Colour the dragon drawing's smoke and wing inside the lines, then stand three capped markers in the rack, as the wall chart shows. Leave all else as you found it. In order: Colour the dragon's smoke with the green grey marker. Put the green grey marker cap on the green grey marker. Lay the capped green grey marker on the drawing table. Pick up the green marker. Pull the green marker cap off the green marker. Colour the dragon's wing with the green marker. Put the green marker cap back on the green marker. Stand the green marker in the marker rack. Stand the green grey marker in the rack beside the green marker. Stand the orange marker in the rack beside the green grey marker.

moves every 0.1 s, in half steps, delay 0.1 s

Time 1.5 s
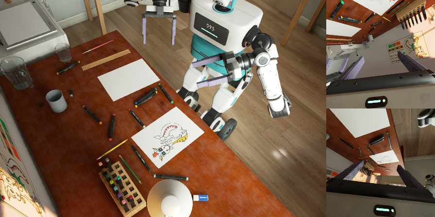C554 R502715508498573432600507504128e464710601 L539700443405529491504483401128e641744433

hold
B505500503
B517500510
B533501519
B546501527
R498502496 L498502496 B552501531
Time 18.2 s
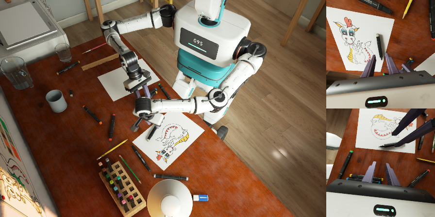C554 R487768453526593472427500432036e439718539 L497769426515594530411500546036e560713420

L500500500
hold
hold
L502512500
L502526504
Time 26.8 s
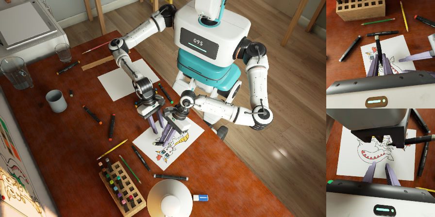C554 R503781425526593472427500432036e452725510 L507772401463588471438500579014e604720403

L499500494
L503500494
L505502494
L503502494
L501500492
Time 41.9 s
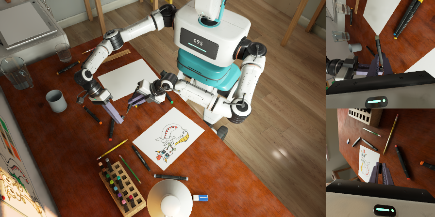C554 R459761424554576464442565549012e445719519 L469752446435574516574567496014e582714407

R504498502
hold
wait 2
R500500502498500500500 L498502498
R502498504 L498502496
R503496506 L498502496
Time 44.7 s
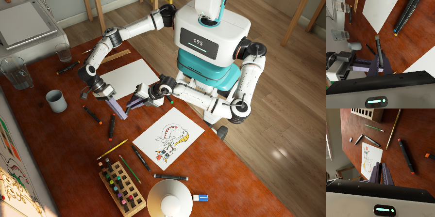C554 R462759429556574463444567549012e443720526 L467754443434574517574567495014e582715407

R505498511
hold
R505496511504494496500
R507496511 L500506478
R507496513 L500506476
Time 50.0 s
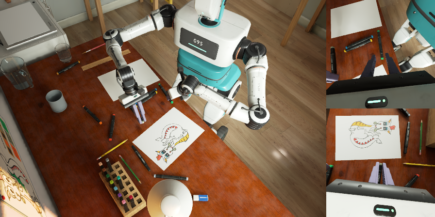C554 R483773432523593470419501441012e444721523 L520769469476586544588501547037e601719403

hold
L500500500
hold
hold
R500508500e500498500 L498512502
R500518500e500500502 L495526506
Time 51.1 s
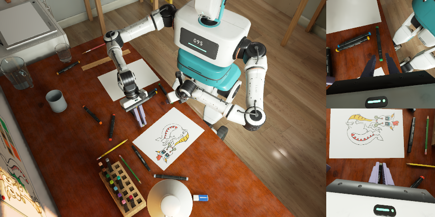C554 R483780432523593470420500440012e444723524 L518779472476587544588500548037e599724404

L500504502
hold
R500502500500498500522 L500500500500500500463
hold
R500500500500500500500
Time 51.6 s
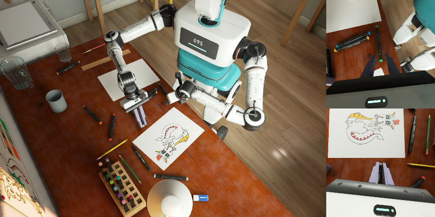C554 R483781432523593470421500439012e444724524 L518780472476587544588500548037e599725404

hold
hold
hold
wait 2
R500492500 L500484498
R500480502 L501468492500498500500
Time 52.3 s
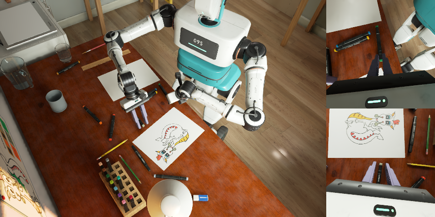C554 R483781432523593470420500439034e444724524 L518780472476587544588500548012e599725404

R498462502502504498500 L491462473494488497500
R496452500504510496500 L478462458490478495500
R497454494505516494500 L469468449489472493500
R499462490507522493500 L467474444487470493500e478458496
R499464486509526491500 L467478444484468494500
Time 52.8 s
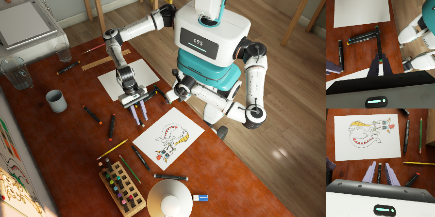C554 R482771432523593471416503445034e444720523 L514771464474590535580500560012e597718403

R497466488511526491500 L469480447484466496500
R497468488509526491500 L471482449484466498500
R497470488509526491500 L471482449486466499500
R497470486509526493500 L473484453486466501500
R499472486509524493500 L476486457486466503500
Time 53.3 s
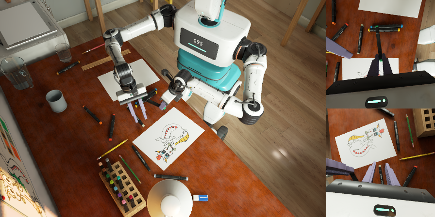C554 R481762429524593473406515469034e445715517 L506766449469594513557508581012e591709403

R499474488509524493500e506476484 L478484458487466505500
R497474488509526493500e505478486 L480486460487466505500
R497476488509526491500 L482488462487466507500
R499478488509526491500 L481490466487466507500
R499478486509526493500 L483490468487468509500
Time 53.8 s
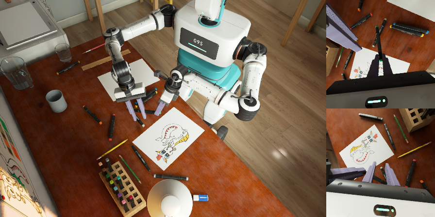C554 R481755425525594475403524494034e447710513 L500762438465593490528520594012e587705404

R497478488511524493500 L487490469487468511500
R497482488511524493500 L489492473489468513500
R497484488509526493500 L491492475489468513500
R499484486509526493500 L492494479488468515500
R499484486509526495500 L492496479488470517500
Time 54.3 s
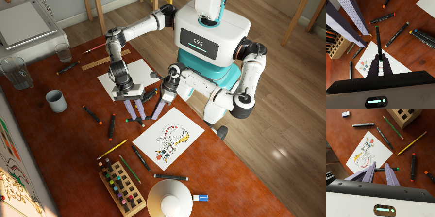C554 R480749421526594478407530520034e450707507 L496759429462587468495532595012e582703406

R499486488509526495500 L496498481490470517500e483502506
R497486488509526493500 L498498484490470519500e481502508
R497488488509526493500 L499498488490472519500
R497492488511526493500 L499500490490474521500
R499492488511526495500 L501500490490474523500
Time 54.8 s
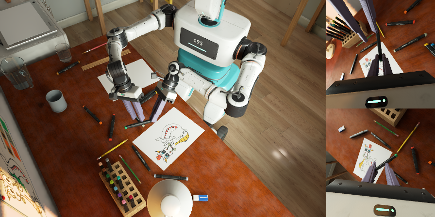C554 R480745418527594480417533545034e453704503 L495759425460576449463537585012e577704408

R499492486509524495500 L503502492490474523500
R499496486509524495500 L504504496490476523500
R499504488509520495500 L500502496490478523500
R503512492504512498500 L491496487494484516500
R505518494 L482492480
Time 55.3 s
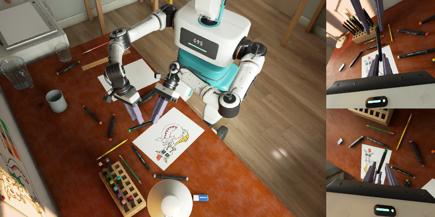C554 R480744414528595482432532565034e458702498 L495759423458561433436533569012e572710411

R502512498500502500500 L485494486
R502504500
L500500500498500502500
R500500500
L500500500500500500500
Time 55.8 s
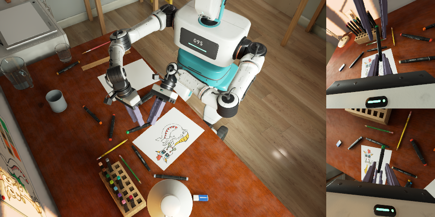C554 R480747414527595482433532567034e458703498 L492758420459559431433532567012e571710412

hold
hold
hold
R502508496
R507520495
R509530493
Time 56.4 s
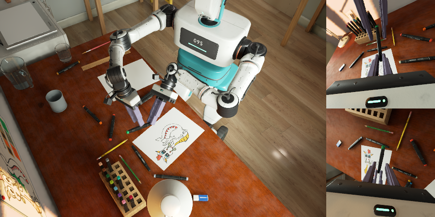C554 R480747413527595482433532567034e458703498 L492758420459559431433532567012e571710412

R511532493e502508496
R509530495
R506522497
hold
R502502498
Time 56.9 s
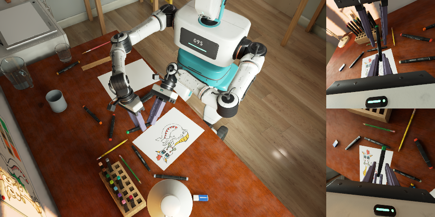C554 R483755412527595482433532567034e458706497 L492758420459559431433532567012e571710412

R500500500500500500466
R500500500
hold
hold
hold
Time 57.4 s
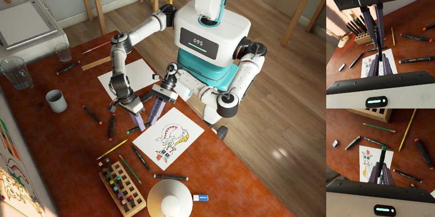C554 R483755412527595482433532567014e459706497 L492758420459559431433532567012e571710412

hold
L500500500500500500510
hold
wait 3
L500504498
L500508496
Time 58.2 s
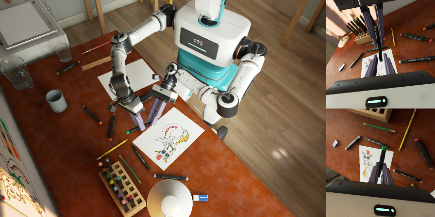C554 R483755412527595482433532567014e459706497 L492758420459559431433532567022e571710412

hold
hold
L500500500500500500477
hold
hold
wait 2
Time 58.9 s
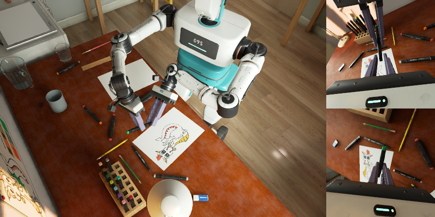C554 R483755412527595482433532567014e459706497 L493759420459559431433532567022e571711412

hold
hold
R496498498 L502502502500500498500
R492498497498500502500 L504504504502500498500e498496502
R488494495496502504500 L507508507502500496500e498498502
R485492492 L509510511502500496500e498498500
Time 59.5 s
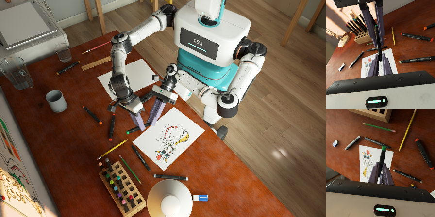C554 R483755412527595482433532567014e459706497 L492759420459559431433532567013e571710412

R479490488496504504500 L513514513505498494500e498502500
R487492493496502504500 L509508509504498496500
R487492493 L509508509
R489494493498502502500 L509510509502500498500
R489494493500502500500 L509508507
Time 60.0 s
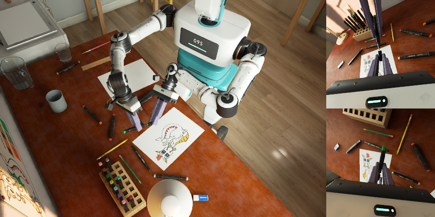C554 R479753410524595479433532567014e458705498 L495761422461562432433532567013e571711412

R490494495 L507506507498500500500
R494496497502498498500 L504504504498500502500
hold
R500500500500500500500
hold
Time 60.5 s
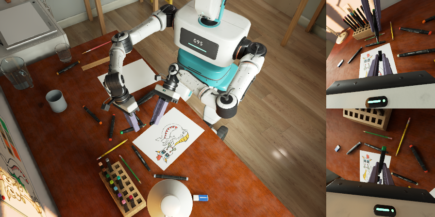C554 R477752409525595479434532568014e460704496 L496763424461562432433532567013e570712412

hold
R506500499498496502500 L508500499502504498500
R514500497495490506500 L516498498507508495500
R529498495491482509500 L529498495511516491500
R541498494489474513500 L541498496515522487500
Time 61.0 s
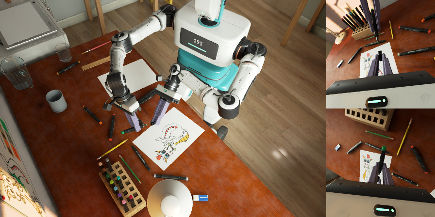C554 R478752408524595478431532565014e459704496 L498763423460564435436532570013e573712410

R545500493486470515500 L549500497517526488500
R547502491486470515500 L551500495519528488500
R547506491486470515500 L549504495519530490500
R549510491488470515500 L549508497517530492500e606488485
R549514491488470515500 L551510497517530494500e607490495
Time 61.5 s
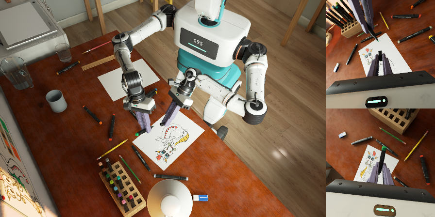C554 R490752406517595472412527539014e460705496 L511763422454578457460525588013e598708402

R547516491488470517500 L551512497517530494500e608492501
R547518491488470517500e511498489 L550516499517532496500
R547520493490470517500e513496487 L551518497516532498500
R547522493490470517500e515506487 L551520497516532500500
R545530491490470519500e520512484 L549524497516532502500
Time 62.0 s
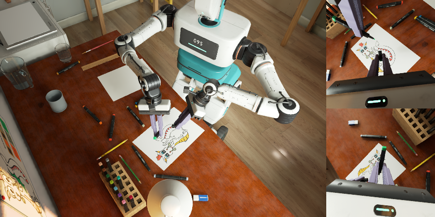C554 R504757404511594466402515510014e463706493 L525766421449585484488512599013e628707403

R543534492490474517500e520512484 L544530499514528503500
R537540494492478515500e515512489 L538536498512524503500
R522540496495486508500 L524536498506516503500
R508534499498494502500 L510532499
R502520500 L502520500
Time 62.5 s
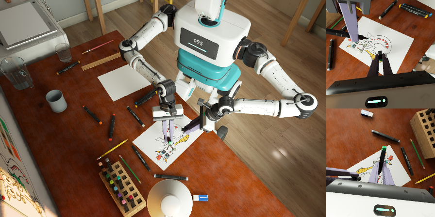C554 R514767401505592461401500487014e468709489 L535775421446584507512500599013e646709410

R500506500
L500502500
hold
hold
hold
R500508500 L500510500
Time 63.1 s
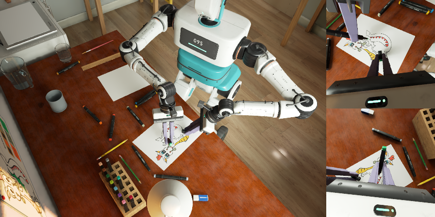C554 R514769402506592461401500487014e468711490 L536777421446584506512500599013e646709410

R502516500 L500520500
R502516500 L500520500
R502510498500500502500 L500514500
R500506498
hold
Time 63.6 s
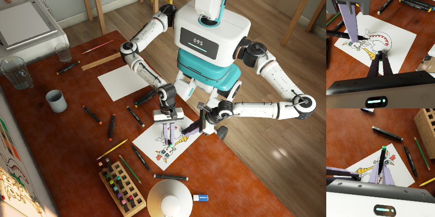C554 R515772401505592461401500487014e468712489 L536780421445583506512501599013e646711410

hold
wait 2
R502502502
R506502505
R510502505
R510502503
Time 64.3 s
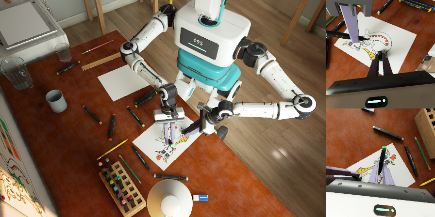C554 R515772402505592461401499487014e468712489 L536780421445583506512501599013e646711410

R510502505
R509502507
R507502507
R507502507
R505502507
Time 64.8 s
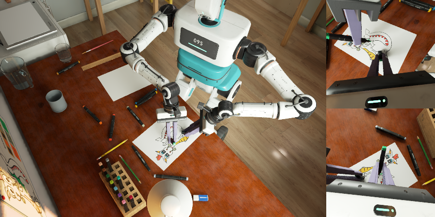C554 R518772404505592461401499487014e468712489 L536780421445583506512501599013e646711410

R503502506
R504502502
R506502499
R508502497
R507502495
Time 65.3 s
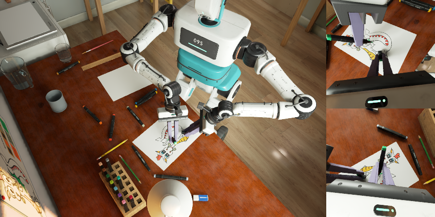C554 R519772405505592461401499487014e469712489 L536780421445583506512501599013e646711410

R499502494
R493502493
R489502491
R489502491
R491502491
